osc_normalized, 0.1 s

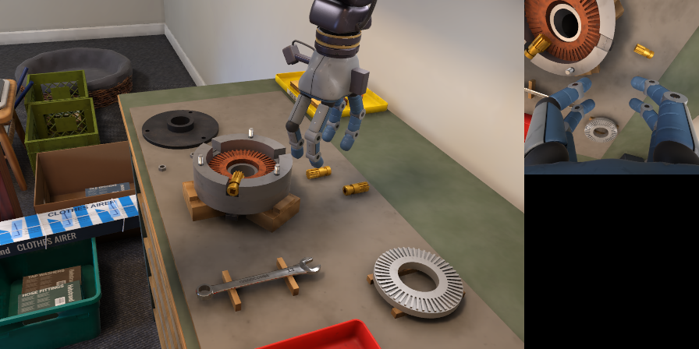R 931 151 131, 0 0 -100, 90 43 0, 56, tips 19 -36 147, 18 36 146, -18 35 146, -18 -35 146. Base. Camera 617 -377 483, 31 77 -56, 94 -35 4

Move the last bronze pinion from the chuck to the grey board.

[-0.154, 0.002, 0.026, -0.001, -0.007, 0.193, 0.12, 0.000, 0.000, 0.000, 0.000, 0.000, 0.000, 0.000, 0.000, 0.000, 0.000, 0.000, 0.000, 0.000, 0.000, 0.000]
